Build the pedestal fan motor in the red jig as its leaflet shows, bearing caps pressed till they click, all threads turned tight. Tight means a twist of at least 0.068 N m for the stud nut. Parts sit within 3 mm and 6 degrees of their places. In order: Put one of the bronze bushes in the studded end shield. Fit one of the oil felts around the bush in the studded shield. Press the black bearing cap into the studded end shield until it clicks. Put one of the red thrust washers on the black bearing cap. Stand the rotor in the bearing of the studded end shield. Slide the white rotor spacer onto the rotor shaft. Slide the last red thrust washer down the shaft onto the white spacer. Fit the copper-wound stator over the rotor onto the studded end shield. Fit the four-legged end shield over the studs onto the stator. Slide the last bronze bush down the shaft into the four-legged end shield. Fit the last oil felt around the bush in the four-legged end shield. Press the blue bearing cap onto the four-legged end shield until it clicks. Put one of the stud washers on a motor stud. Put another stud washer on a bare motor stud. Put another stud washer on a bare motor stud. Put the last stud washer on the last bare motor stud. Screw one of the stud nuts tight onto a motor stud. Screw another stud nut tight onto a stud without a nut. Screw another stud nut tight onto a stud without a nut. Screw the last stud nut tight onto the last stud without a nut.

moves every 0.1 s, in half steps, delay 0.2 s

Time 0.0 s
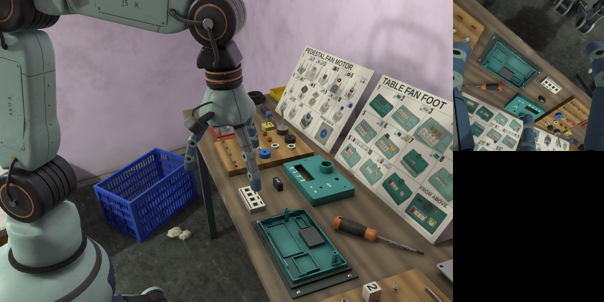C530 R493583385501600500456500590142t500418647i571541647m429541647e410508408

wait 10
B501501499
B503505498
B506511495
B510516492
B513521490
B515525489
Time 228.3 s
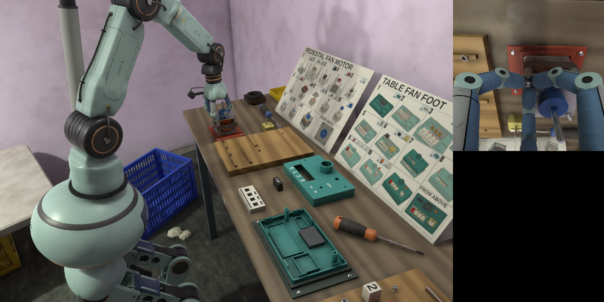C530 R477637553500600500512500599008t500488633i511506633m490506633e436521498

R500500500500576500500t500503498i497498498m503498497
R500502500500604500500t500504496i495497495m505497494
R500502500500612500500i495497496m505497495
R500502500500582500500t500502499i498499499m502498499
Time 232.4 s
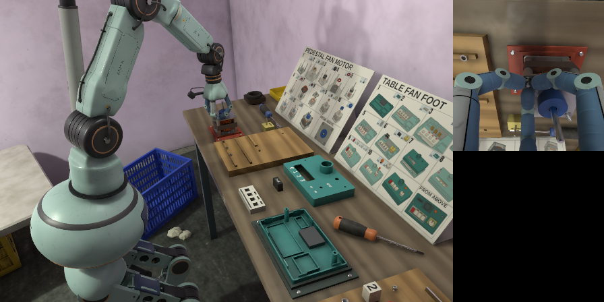C530 R477637553500600501515499599009t500487633i511506633m489505633e436521498

R500502500500576500500t500502498i497498498m503499498
R500502500498604500500t500504496i495497495m505497495
R500502500498612500500
R500502500500580500500t500502499i498499498m503499498
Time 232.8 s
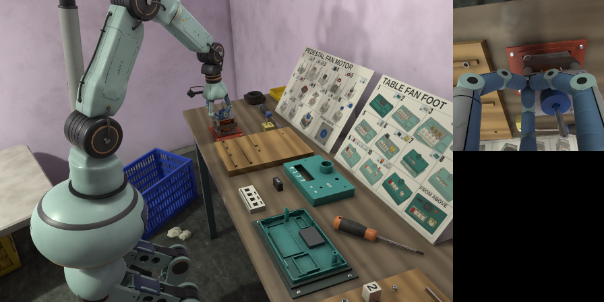C530 R478637553500600501544499590005t500488633i509505634m492504634e436521498

Rt500500501i501500501m500500501
R500500500500474500500t500497501i503501501m498502501
R500502500500424500500t500496501i504502501m497502501
R500502500500398500500t500496500
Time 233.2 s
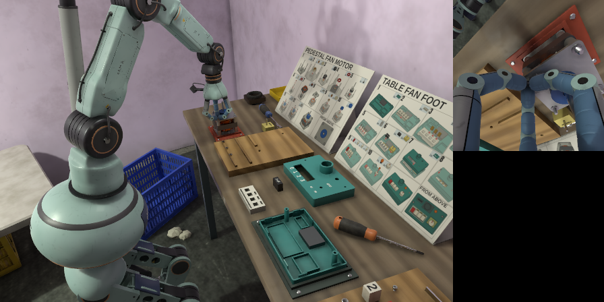C530 R478637553500600500577500563005t500488633i509505633m491504633e436521498

R500500500500390500500t500502499i499500499m500500499
R500500500500420500500t500507499i494497499m506497499
R500500500
R500500500500526500500t500503499i495497499m506497499
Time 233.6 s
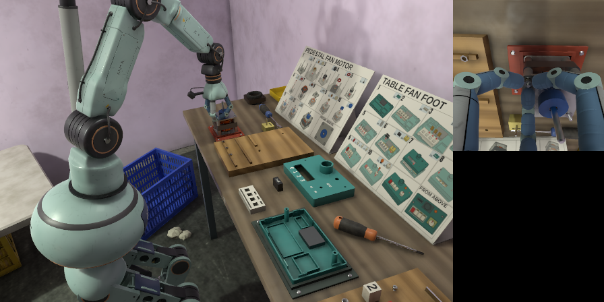C530 R478637553500600500516500599010t500486633i511507633m489506634e436521498

R500502500500576500500t500503497i496497496m504498496
R500502500500604500500t500504496i494496494m505497494
R500502500500610500500i495497495m505497495
R500502500500580500500t500502499i497498499m503499499
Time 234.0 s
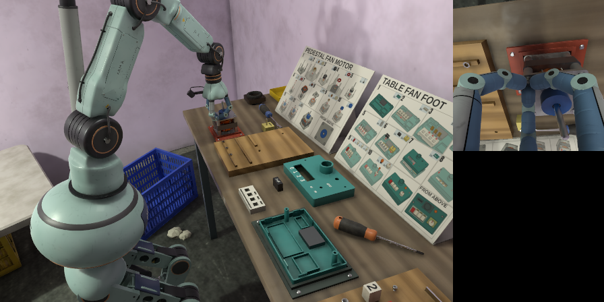C530 R478637553500600500544500590005t500488634i510505634m492505634e436521498

Rt500500501i500500501m500500501
R500500502500476500500t500497501i502501501m498501501
R500502502500424500500t500496500i504502500m496502500
R500502500500398500500t500496500m497502500
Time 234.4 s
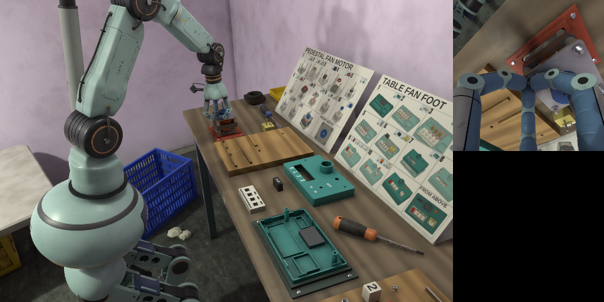C530 R478637553500600500574500567006t500488634i510506634m491505634e436521498

R500500500500394502500t500502499i499500499m499501499
R500500500500420502500t500507499i494497499m506497499
R500500500500468500500i494497499m506497499
R500500500500524500500t500503499i495497499
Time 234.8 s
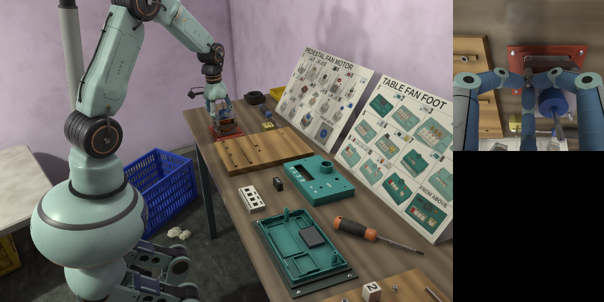C530 R478637553500600500517500599011t500486633i512507634m489506634e436521498

R500502500500572500500t500502498i497498497m502499498
R500502500500598500500t500504496i494496494m505497495
R500502500500606500500t500504497i494497495m504497496
R500502500500576500500t500502499i498499499m502498499
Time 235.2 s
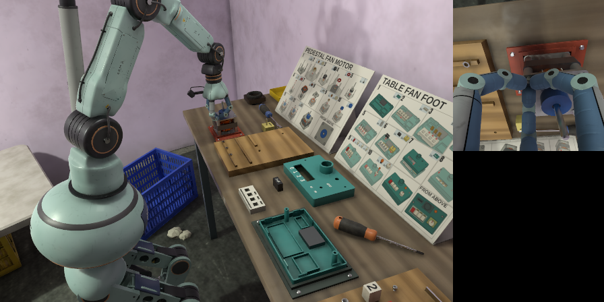C530 R478637553500600500543500590004t500489633i509505633m492505633e436521498

R500502500500530500500t500500501i501500501m500500501
R500502502500476500500t500497501i503502501m498501501
R500502502500428500500t500496501i504502501m497502501
R500502500500402500500t500496500m497502500
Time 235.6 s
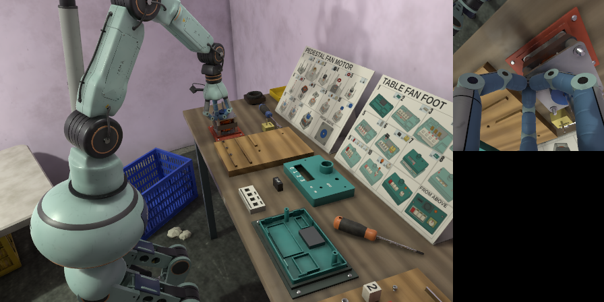C530 R478637553500600501576500566005t500489633i509505633m492505633e436521498

R498500500500398500500t500501499i499500499m500500499
R500500500500424500500t500507499i494497499m505496499
R500500500t500506499m505497499
R500500500500524500500t500505499i495497499m505497499
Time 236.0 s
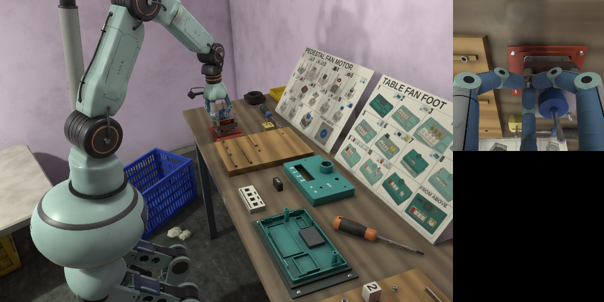C530 R477637553500600500512500599007t500488633i511506633m491506633e436521498

R500502500500572500500t500502498i496498497m503498497
R500502500500598500500t500504497i495497495m505497495
R500502500500604500500
R500502500500578500500t500502499i498499499m503499499
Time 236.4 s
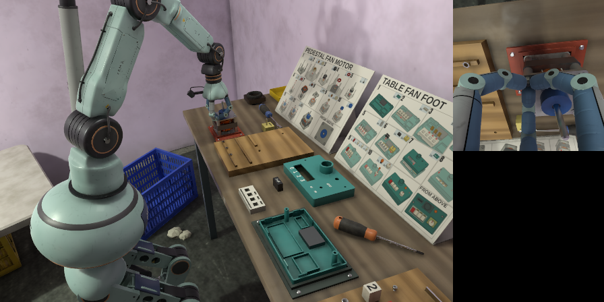C530 R478637553500600501543500590005t500489634i509505634m492505634e436521498

R500502500500530500500t500500501i501500501m500500501
R500502502500476500500t500497501i503501501m498501501
R500502502500430500500t500496500i504502500m497502500
R500502500500402500500t500496500i504502500
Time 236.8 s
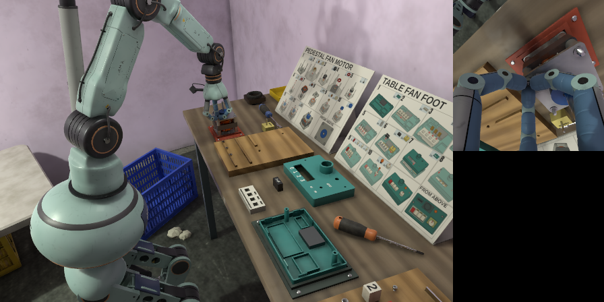C530 R478637553500600501572500570006t500488634i510506634m491505634e436521498

R500500500500398500500t500502499i499500499m499501499
R500500500500426500500t500507499i495497499m506497499
R500500500m505497499
R500500500500524500500t500501499i495497499m505497499
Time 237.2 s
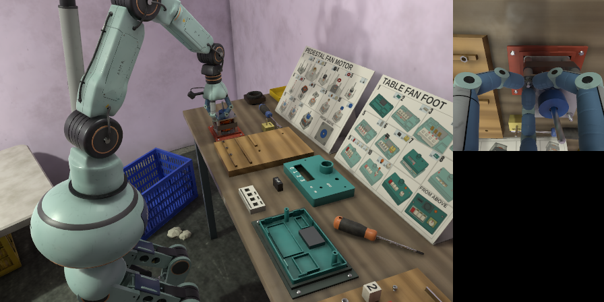C530 R478637553500600500512500599008t500488633i511506633m490506633e436521498

R500500500500572500500t500503497i497498497m503498497
R500502500500598500500t500504496i495497495m505497495
R500502500500604500500i495498496
R500502500500574500500t500502499i497499499m502498499
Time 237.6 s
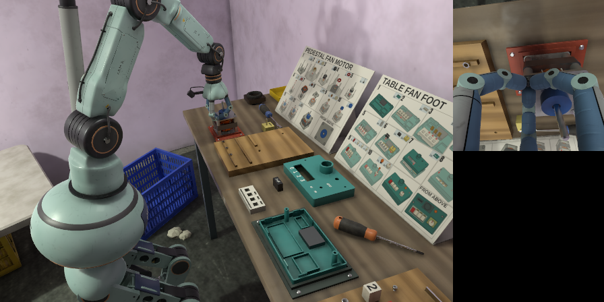C530 R478637553500600500544500590005t500489633i510505633m492505633e436521498

Rt500499501i500501501m499500501
R500500502500476500500t500497501i502502501m497501501
R500502502500428500500t500496501i503502501m496501501
R500502500500404500500
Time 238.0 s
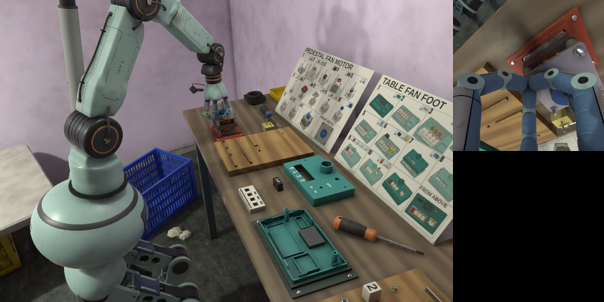C530 R478637553500600501571500570006t500488633i510505633m492506633e436521498

R500500500500398500500t500502500i499500500m499500500
R500498500500424500500t500506499i494497499m505497499
R500500500500470500500t500506499
R500500500500526500500t500501499i497499499m505497499
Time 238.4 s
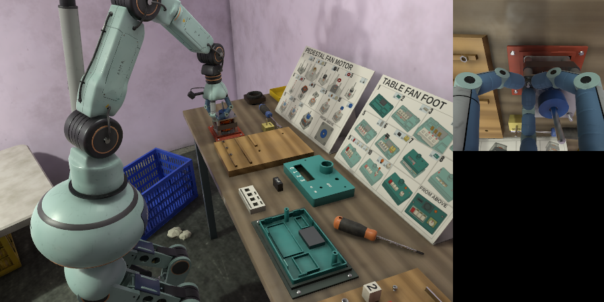C530 R477637553500600500512500599008t500488633i510506633m490506633e436521498

R500502500500572500500t500502499i497499498m502499499
R500502500500598500500t500505496i494496495m505497495
R500502500500602500500
R500502500500578500500
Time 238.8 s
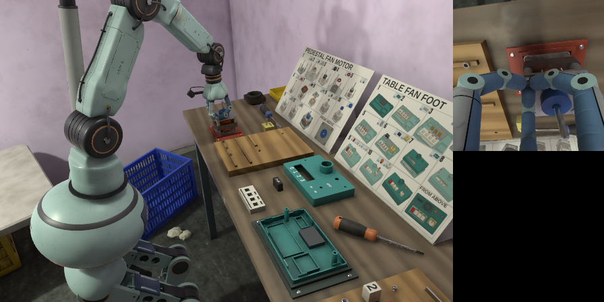C530 R478637553500600501543499590005t500488634i509505634m492505634e436521498

R500502500500534500500i494496495m507497495
Rt500506497i493495495m508496495
hold
Rt500506496i493494494m509496494
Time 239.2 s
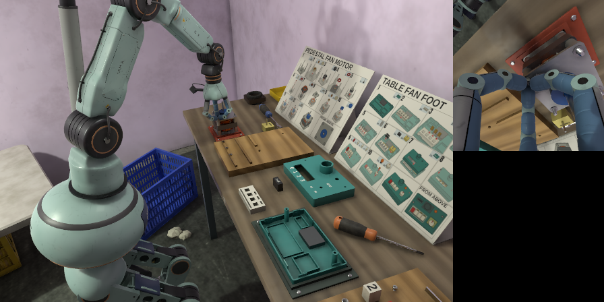C530 R477637553500600501578500562005t500489633i509506633m491505633e436521498

Rt500503498i497497497m504498497
R500502500500496500500t500499500i501500500m500500499
R500502500500468500500t500497500i502501500m498501500
R500502500500426500500i503502500m497502500
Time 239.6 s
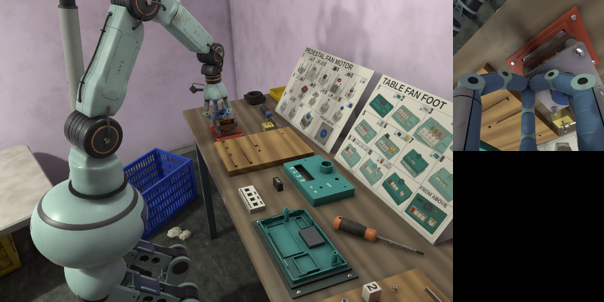C530 R477637553500600501578500563005t500489633i508506633m491505633e436521498

R500500500500402500500
R500500500500400500500t500502500i500499500m501500500
R500500500500426500500t500506500i496496500m505498500
hold
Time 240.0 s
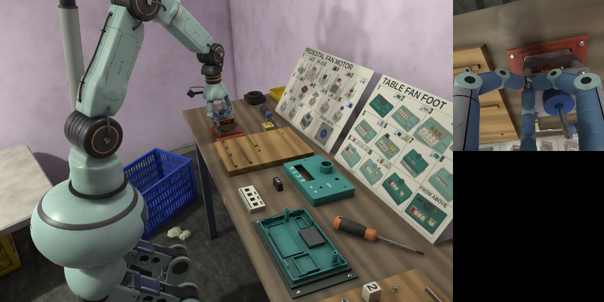C530 R477637553500600501524499597010t500487633i511507633m489506633e436521498

R500500502500524500500t500501499i499499499m503499499
R500502502500572500500t500503497i495497496m504497496
R500502500500598500500t500504496i494497495m505497495
R500502500500604500500i495498496m504497496
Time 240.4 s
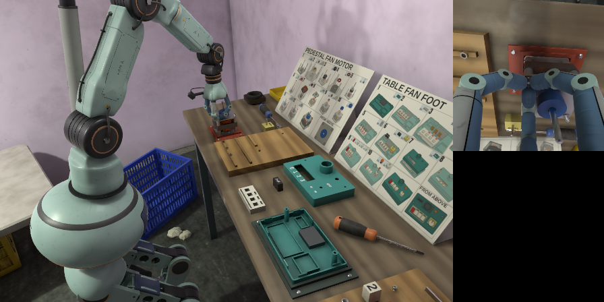C530 R477637553500600501534499594006t500489633i510505633m491505633e436521498

R500500500500576500500t500502499i498499499m502498499
R500500500500530500500t500499500i501500500m500500501
R500500502500474500500t500497500i502501500m498501500
R500502502500428500500t500497500i503502500m497502500
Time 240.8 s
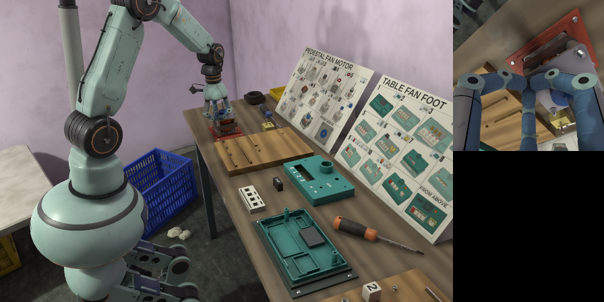C530 R477637553500600501577500564006t500489633i510505633m491506633e436521498

R500502500500404500500
R500500500500400500500t500502500i498500500m500499500
R500500500500426500500t500506499i495497499m505497499
R500500500500472500500
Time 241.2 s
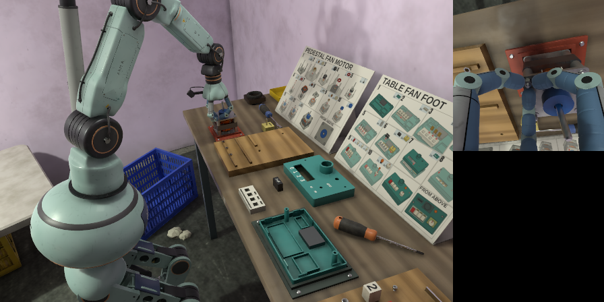C530 R477637553500600501523499597011t500486633i512507633m489507633e436521498

R500500500500524500500t500501500i495497500m505497500
R500500500500572500500t500502498i497498498m503498498
R500502500498598500500t500504497i495498496m504497496
R500502500498604500500t500504497
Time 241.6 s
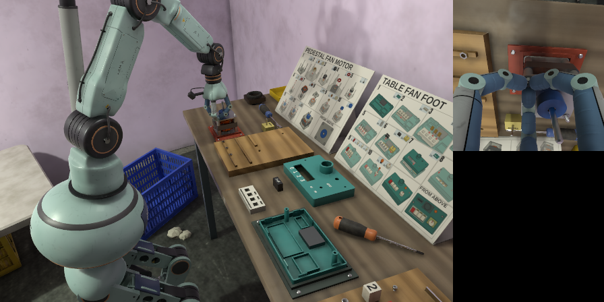C530 R477637553500600501534499594004t500489633i509504634m492505634e436521498

R500502500500574500500t500502499i498499498m502499498
Rt500499501i500500501m500500501
R500502500500476500500t500497501i502501501m498501501
R500502500500430500500t500495501i504502501m497502501
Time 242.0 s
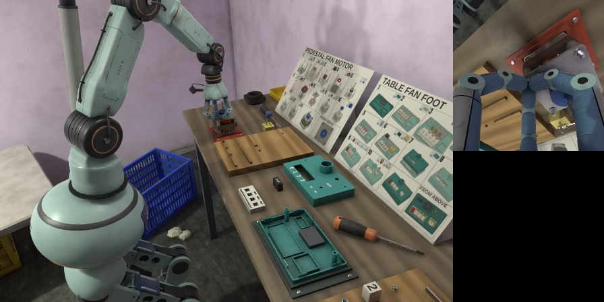C530 R477637553500600500577500564004t500489633i509505633m492505633e436521498

R500502500500404500500t500496500
R500500500500398500500t500502499i499500499m501500499
R500500500500424500500t500507499i494497499m506496499
Rt500506499i494497499
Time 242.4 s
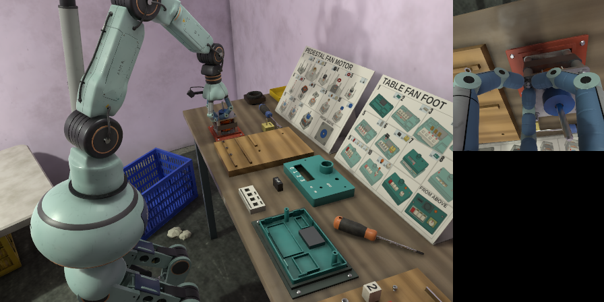C530 R477637553500600500533500595012t500485633i512507634m489507634e436521498

R500500500500524500500t500505499i499500499m501499499
R500502500500572500500t500502497i496498496m504497496
R500502500500598500500t500504497i494497495m506496495
R500502502500604500500t500503497i495497496m505496496
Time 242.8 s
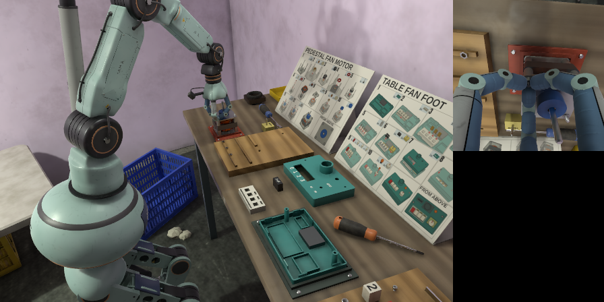C530 R477637553500600500525500597005t500489634i510506634m492505634e436521498

R500500500500576500500t500502499i498498498m503499498
Rt500500501i501500500m500501500
R500500500500476500500t500498500i503502500m498502500
R500502500500428500500t500497500i504502500m497502500
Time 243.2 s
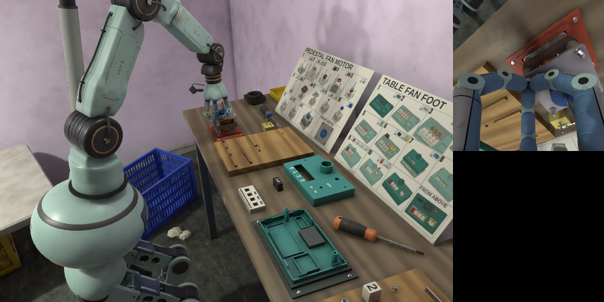C530 R477637553500600500577500564005t500489633i509506633m491505633e436521498

R500502502500404500500i502502500m496502500
R500500500500396502500t500501500i499499500m500500499
R500500500500426502500t500506500i496497500m505497500
Ri496497500m505497500
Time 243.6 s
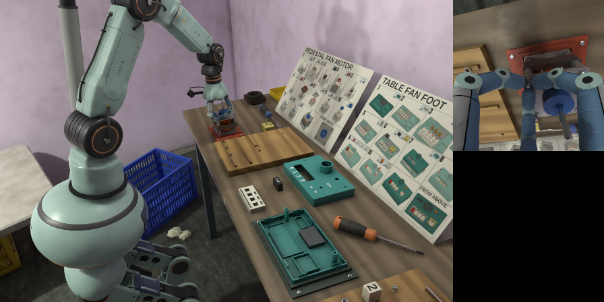C530 R477637553500600500523500597011t500487633i512507633m488507633e436521498

R500500500500524500500t500501500i495497500m505497500
R500500502500570500500t500503497i497498497m503498497
R500502500500598500500t500504496i494497495m505497495
R500502500500604500500i495498495
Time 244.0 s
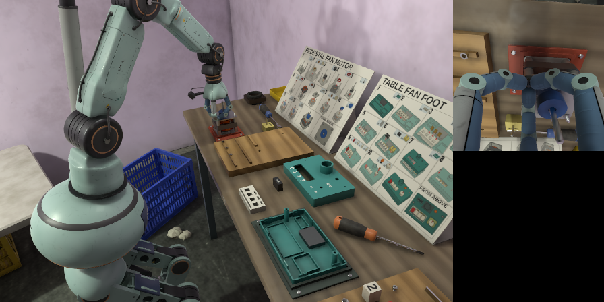C530 R477637553500600500526500597005t500489634i510505634m491505634e436521498

R500502500500576500500t500502499i497499499m502498499
Rt500499501i500500501m499499501
R500502502500476500500t500497501i502502501m497501501
R500502502500428500500t500495501i504503501m496502501
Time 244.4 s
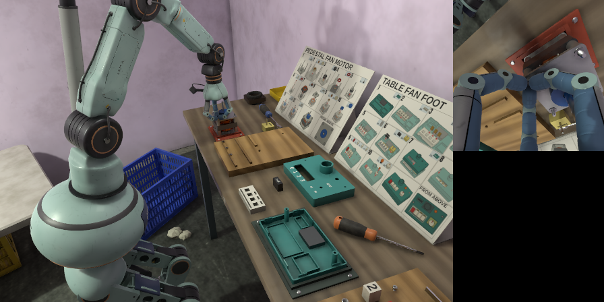C530 R477637553500600501577500564005t500489633i510504633m492506633e436521498

R500502500500402500500
R500500500500398500500t500502500i499500500m499500500
R500500500500426500500t500507499i494497499m505496499
R500500500
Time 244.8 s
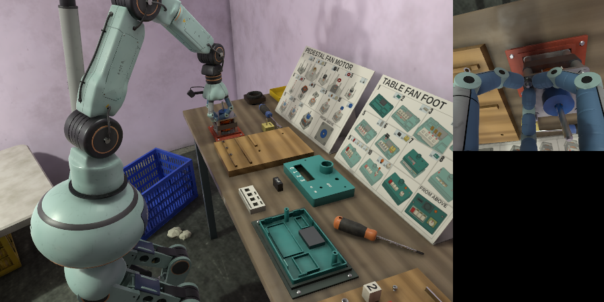C530 R477637553500600500524500597012t500485634i513507634m489507634e436521498

R500500500500524500500t500501499i494497499m506497499
R500500500500572500500t500503497i496498497m503498497
R500502500500596500500t500505496i494497495m505497495
R500502500500604500500
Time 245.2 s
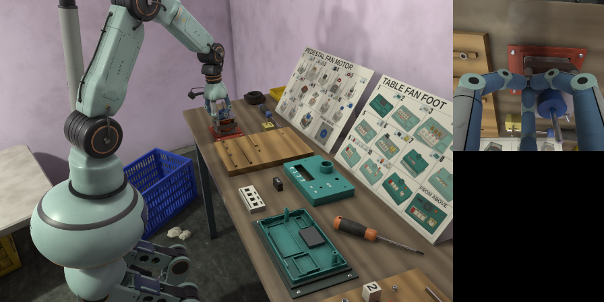C530 R477637553500600500535500594005t500488634i509505634m492505634e436521498

R500502500500574500500t500502499i498498498m503499498
Rt500499501i501499501m500500501
R500502500500476500500t500497501i503501501m498501501
R500502500500428500500t500495501i504502501m497502501
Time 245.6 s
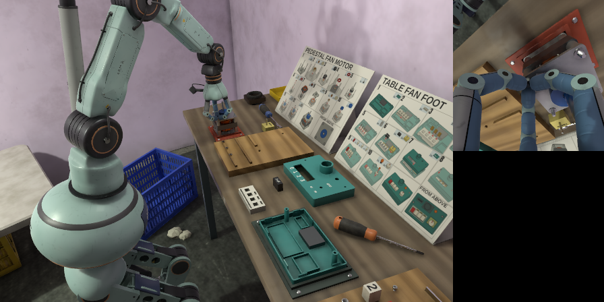C530 R477637553500600501577500564005t500489633i509506634m491505633e436521498

R500502500500404500500t500496500
R500500500500396500500t500502499i500500499m500500499
R500500500500424500500t500507498i493496498m506496498
Rt500507499i494496498
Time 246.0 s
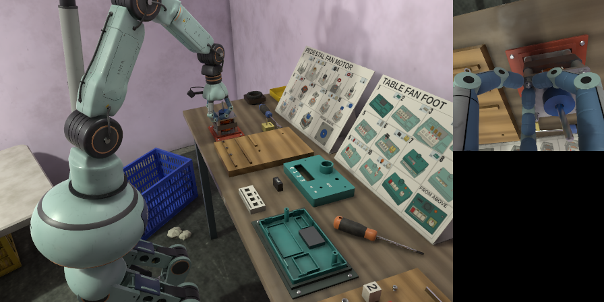C530 R477637553500600500533500595013t500484634i513507634m489507634e436521498

R500500500500524500500t500505500i494497499m506497499
R500500500500572500500t500502498i496498497m504498497
R500502500500598500500t500504496i494497494m506497494
R500504500500604500500
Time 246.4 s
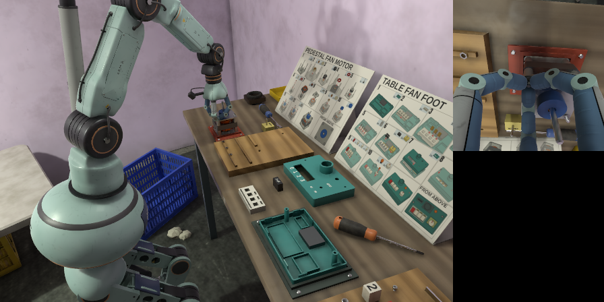C530 R477637553500600500526500597005t500489634i510505635m492505635e436521498

R500502500500578500500m505496495
R500500500500534500500i493498496m505495496
Rt500505497i492497495m506494495
hold
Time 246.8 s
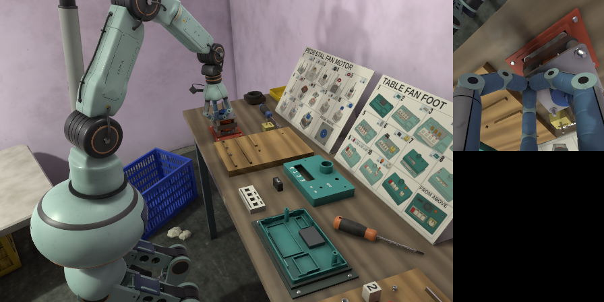C530 R477637553500600501578500563004t500489632i510505633m492506633e436521498

Rm507494494
R500500502500498500500t500503498i496498497m503497497
R500500502500496500500t500499500i501500500m500501500
R500500500506494496500t500497500i502501500m498501500
R500500498516492490500t500497500i503502500m497502500
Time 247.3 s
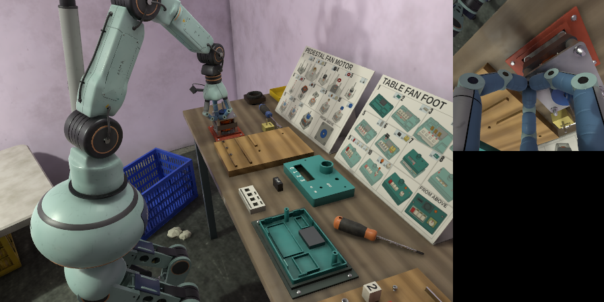C530 R477637553500600501578500563004t500489632i510504633m492505633e436521498

R498500496522490486500
R498502496524490486500m497501500
R498502498516474486500
R500500500504448486500i500501500
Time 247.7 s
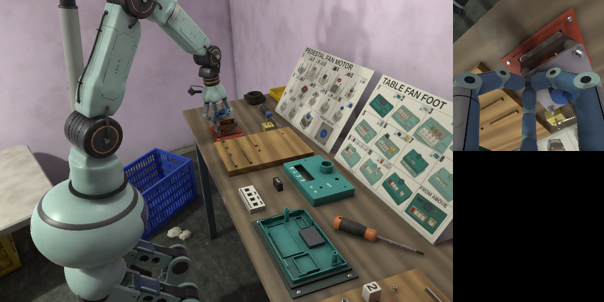C530 R477637553507599513573486567010t500486633i512506633m490507633e433517493

R500500500496430486500
R500500500492426486500
R500500500492426486500
R500500500492424486500
